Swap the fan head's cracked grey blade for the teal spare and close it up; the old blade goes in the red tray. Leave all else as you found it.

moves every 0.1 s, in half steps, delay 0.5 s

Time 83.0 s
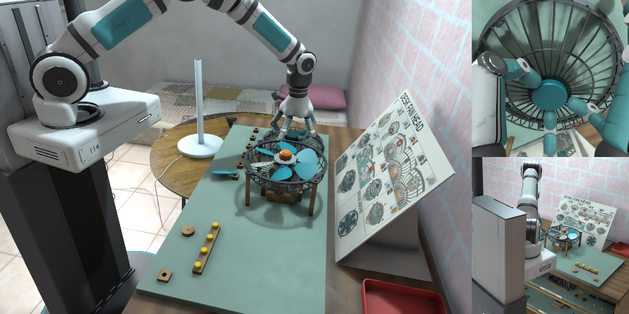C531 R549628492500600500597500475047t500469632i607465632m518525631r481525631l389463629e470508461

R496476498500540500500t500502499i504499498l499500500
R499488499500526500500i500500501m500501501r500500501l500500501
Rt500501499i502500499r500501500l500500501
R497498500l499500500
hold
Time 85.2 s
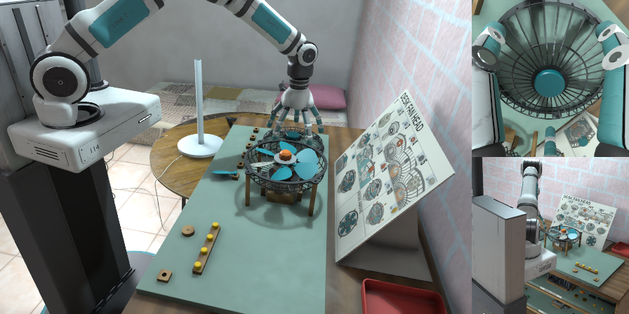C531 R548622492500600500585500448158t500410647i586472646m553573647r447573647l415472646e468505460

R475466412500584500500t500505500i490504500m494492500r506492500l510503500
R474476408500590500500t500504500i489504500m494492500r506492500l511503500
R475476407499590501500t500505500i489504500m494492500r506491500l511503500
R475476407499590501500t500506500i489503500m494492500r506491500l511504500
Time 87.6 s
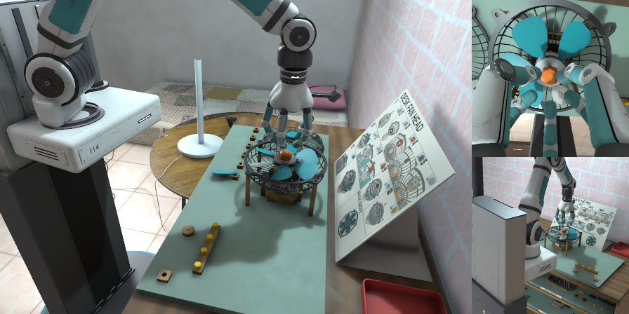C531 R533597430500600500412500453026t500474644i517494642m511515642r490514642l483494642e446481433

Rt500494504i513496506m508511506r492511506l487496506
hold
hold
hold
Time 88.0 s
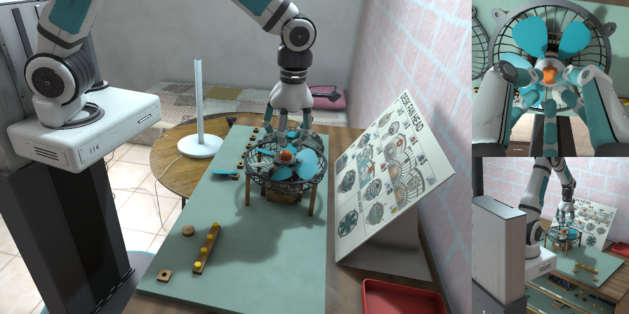C531 R533597430500600500412500453017t500479643i514495641m508512641r491511641l486495641e446481433

hold
hold
hold
hold
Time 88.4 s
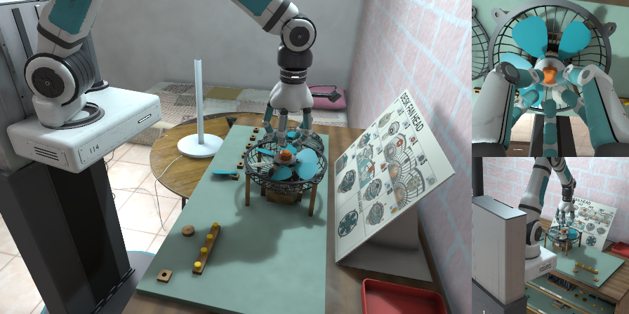C531 R533597430500600500412500453036t500473646i524492646m515521646r485521646l475492646e446481433

R496516498
R494532500
R497536500
R497528500
R497524500
R497520500
R497510500
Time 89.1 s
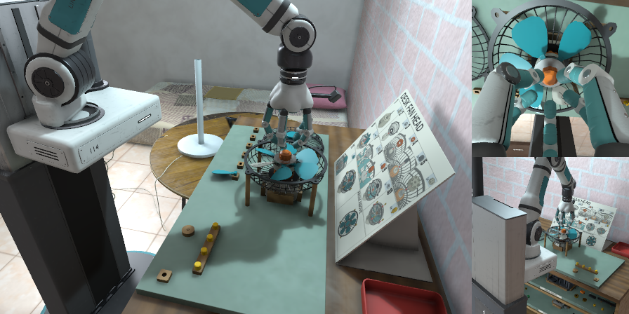C531 R533599430500600500412500453038t500473647i525492647m516522646r484521646l474492646e447482432

hold
hold
R499498499500498500500t500502500i498501500m499499500r501499500l501500500
R499498499500496500500t500505500i495502500m497496500r503496500l504501500
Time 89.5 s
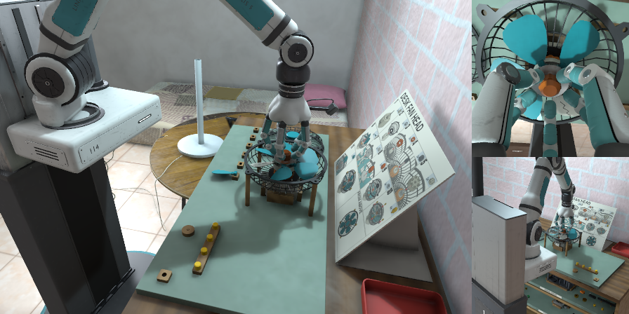C531 R533606430500600500412500453038t500473647i525492647m516522646r484521646l474492646e450484432

R497498500500496500500t500505500
R496498498500496500500t500505500i495502500m497496500r503496500l504501500
R496498498500494500500t500501500i495502500m497496500r503496500l504502500
R496498498500484500500i499500500m497496500r503496500l504502501
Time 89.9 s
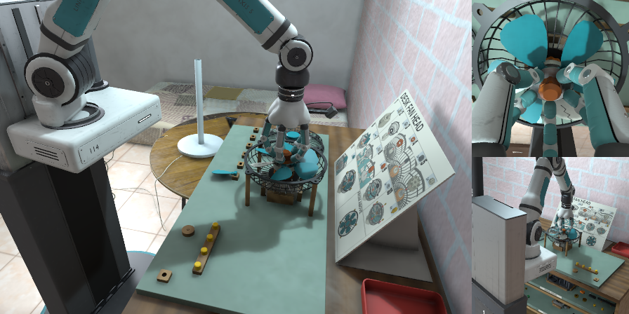C531 R533607431500600500412500452037t500474647i525492647m516522646r484521647l474492646e450484432

R497498500500450500500t500500499m500500499r500500499l504502500
R497498500500416500500t500507497i491503495m496493496r505494496l507502496
R499498499501400499500t500517492i477507487m489482488r512484488l519507488
R499498499501396499500t500524487i467510478m482472479r518475480l528510479
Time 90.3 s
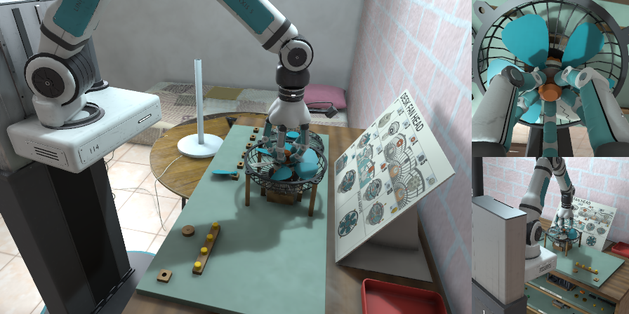C531 R533607430500600500414500449028t500477647i521494647m513518647r487518647l479493646e450484432

R499496499500396500500t500525484i464510473m481469474r520472476l532512475
R497496500500396500500r520473476
R497496500500396500500m484469474
R497496500500396500500
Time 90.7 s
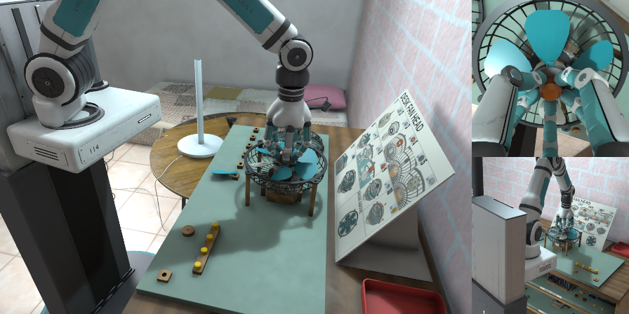C531 R533607431500600500454500411025t500479646i520494647m511518646r489516646l481493646e450484432

R497496500500396500500m484468474l530513475
R497496500500396500500
R497496500500396500500
R497496500501396501500
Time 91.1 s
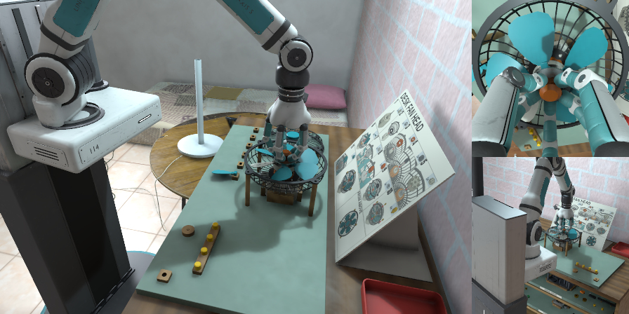C531 R533607430500600500531500405023t500480646i519495646m509517646r489515645l482493646e450484432

R497496500501396501500i464508473m485467474l530514476
R497496500500396500500
R496496501500396500500
R496496501500398500500
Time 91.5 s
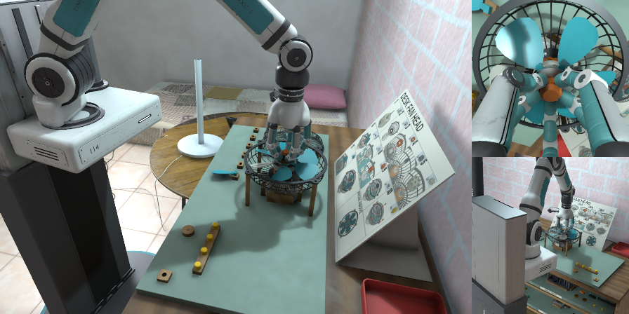C531 R533607430500600500590500456023t500480646i519495646m509517646r489515646l482493645e450484432

R496496498500398500500
R496496498500396500500
R496496498500396500500m486467474l530514476
R496496498500396500500
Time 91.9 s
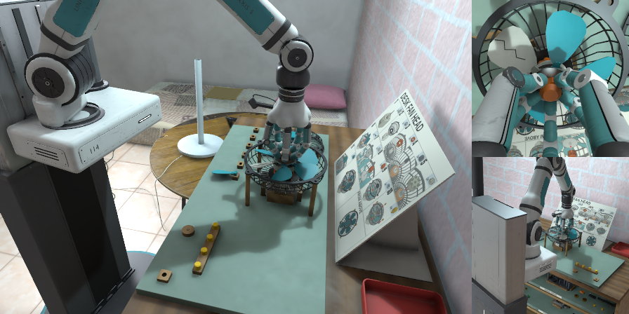C531 R533607430500600500594500533023t500480646i519495646m510517646r489515645l482494645e450484432

R496496498500396500500
R496496498500396500500
R496496498500396500500
R496496498500396500500
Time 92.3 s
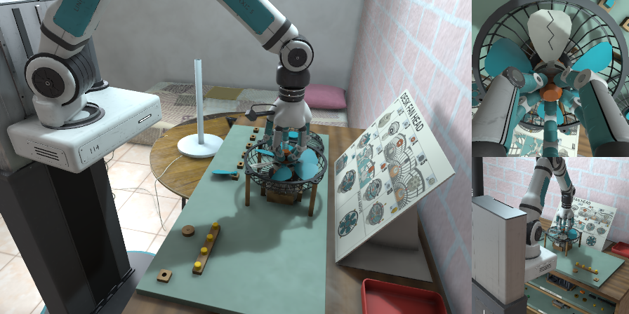C531 R533607431500600500543500590023t500480646i519495646m510517646r489515645l482494645e450484432

R496496498500396500500
R496496498500404500500t500524485m487466474r519474478l530515476
R496496498501440499500
hold
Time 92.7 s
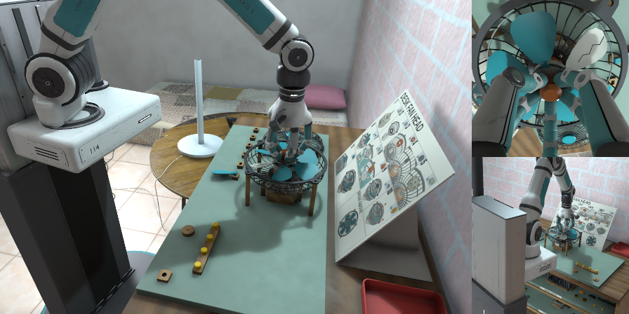C531 R533607431499600500466500594023t500480646i519494646m510517646r490515645l482494645e451484432

hold
R496496496500500500500
Ri465511473r517473478l530513476
hold
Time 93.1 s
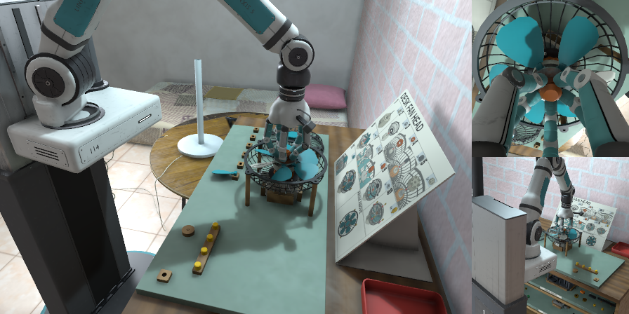C531 R533607431499600500416499554023t500480646i519494647m511516646r490515645l482494645e451484433

Rt500519489i472509481m486476482r513479485l524510483
R497496497500504500500t500507497i489503495m496490495r505492496l509504495
R497496497500506500500t500499500i500499500m500499500r501500500l499500500
R496496498500506500500m501500500r500500499
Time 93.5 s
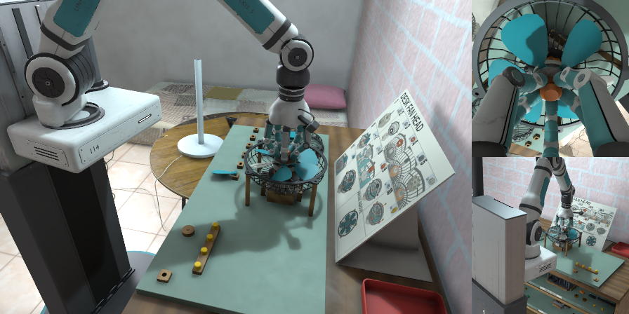C531 R533607431499600500415500552023t500480646i519493647m512516646r491516645l482495645e450484432

R497498497500506500500t500499499i500500499r500500499
R497498497500508500500t500500499i500500499m501500499r500500499l500500499
R497498497500516500500t500498499i502500499m502501499r499502499l498499499
R496498498499550499500t500496500i506499500m504504500r497504500l496498500
R496498498499586499500t500495500i505499500m503504500r495504500l495498500
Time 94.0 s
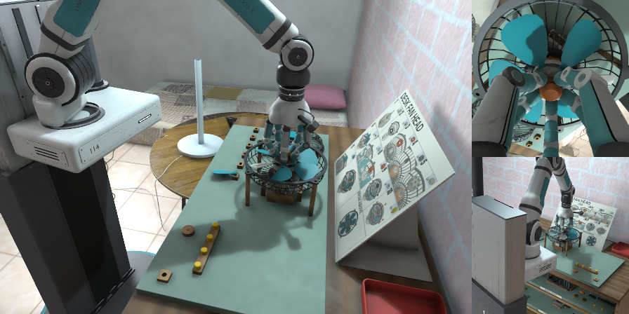C531 R533607431499600500416499554026t500478647i521493647m512518647r490517646l480494646e450484433

R497496500500600500500t500498501
R499498499500602500500i501500500
R499498499500604500500r499500501l500500501
R497498500500604500500l500500501
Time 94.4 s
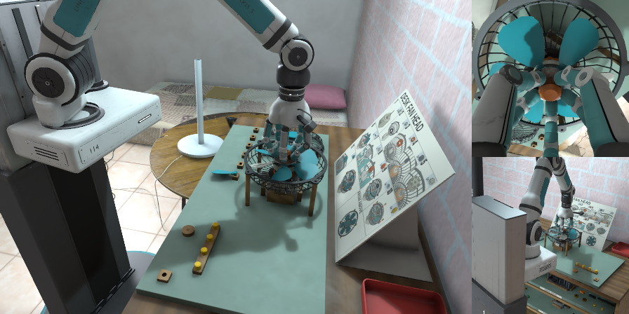C531 R533607430499600500428500570032t500475646i523492646m514519646r488520646l478493646e450484432

R497498500500604500500
R497498500500604500500
R499498499499604499500
R499498499499604499500
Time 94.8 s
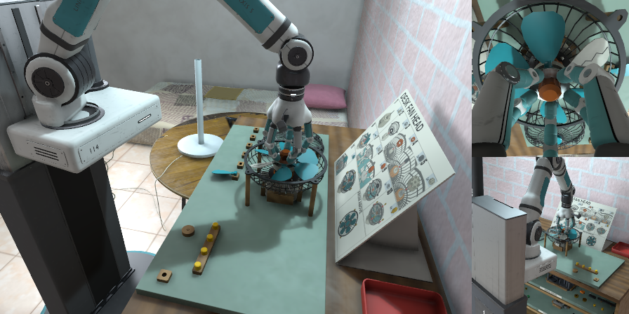C531 R533607430499600500488500599038t500473647i526492647m516522646r484522646l474492646e450484432

R497498500500602500500
R496498498501602499500
R496498498501604499500
R497496500500604500500
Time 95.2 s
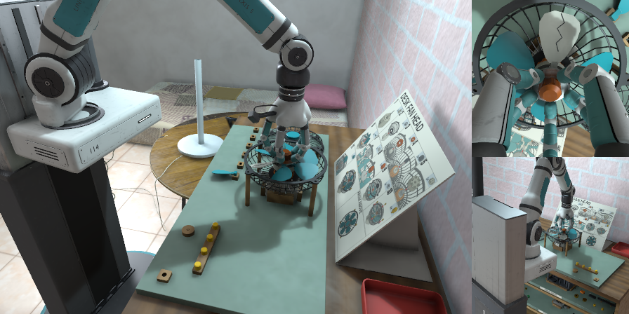C531 R533607431499600500563500578038t500473647i526492647m516522646r484522647l474492647e450484432

R499498499500604500500
R499498499500604500500
R496498498500604500500
R497498500500602500500
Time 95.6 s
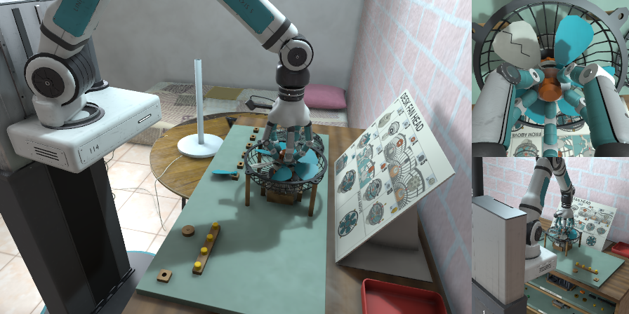C531 R533607430500600500599500510038t500473647i526492647m516522646r484522647l474492647e450483432

R497498500500602500500
R497498500500604500500
R499498499500604500500
R499498499499604499500
